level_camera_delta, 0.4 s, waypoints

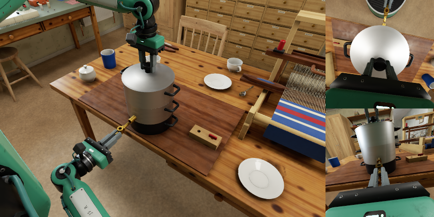R -166 564 462, 59 0 81, 81 -2 -59, 9. L -52 384 627, -1 100 0, -82 -1 57, 33. Base. Camera 661, 0 68 73, 100 0 0

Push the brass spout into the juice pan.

R506500510500500500491 L498510500500500501467 B500500500
